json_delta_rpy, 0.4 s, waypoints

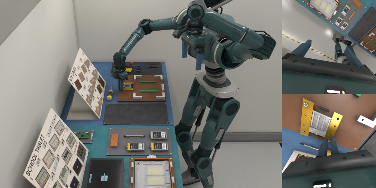R 465 -310 33, 0 0 -100, -23 97 0, 12. L 360 379 521, 0 0 -100, 0 -100 0, 110. Base. Camera 960 1428 1109, -29 -80 -53, -94 34 0

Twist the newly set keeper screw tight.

{"right": {"position": {"x": -0.1, "y": -0.7, "z": -0.2}, "rotation": {"roll": 0.0, "pitch": 0.0, "yaw": 6.4}, "grip": 0.00}, "base": {"forward": -0.1, "left": 0.0, "turn_left": 0.0}}
